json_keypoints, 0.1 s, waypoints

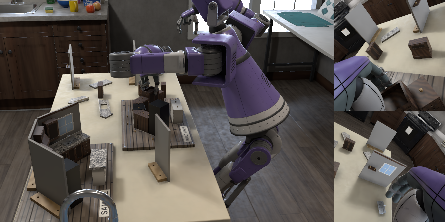R 346 -426 287, 0 0 -100, 99 17 0, 63, tips 15 7 124, 23 86 125, 6 85 125, -10 40 66. L 388 -20 103, 1 -1 -100, -96 28 -1, 41, tips 14 -17 124, 24 -73 126, 7 -74 125, -10 -43 55. Base. Camera -288 1519 831, 32 -84 -44, -93 -36 1
{"right": {"points": [345.8, -425.4, 407.1, 305.0, -432.6, 287.1, 387.0, -418.5, 287.2], "thumb": [14.9, 7.4, 124.4], "index": [23.4, 85.5, 125.5], "middle": [6.5, 85.5, 125.3], "ring": [-10.1, 40.5, 65.8]}, "left": {"points": [387.1, -19.3, 223.3, 358.6, -11.4, 103.0, 417.6, -28.7, 103.6], "thumb": [14.3, -16.9, 124.5], "index": [23.9, -73.2, 125.5], "middle": [6.5, -73.5, 125.4], "ring": [-9.9, -43.2, 55.3]}, "base": [0.0, 0.0, 0.000]}

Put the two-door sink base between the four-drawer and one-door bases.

{"right": {"points": [346.4, -425.9, 407.4, 304.8, -433.1, 287.5, 386.9, -418.3, 287.2], "thumb": [15.0, 7.4, 124.4], "index": [23.4, 85.7, 125.5], "middle": [6.4, 85.6, 125.3], "ring": [-10.2, 40.9, 65.6]}, "left": {"points": [386.4, -18.9, 213.7, 364.8, -13.6, 93.5, 409.7, -26.9, 94.0], "thumb": [15.5, -39.8, 119.5], "index": [22.7, -61.9, 122.9], "middle": [5.8, -62.0, 121.7], "ring": [-9.9, -42.8, 55.7]}, "base": [-0.6, 0.4, 0.000]}
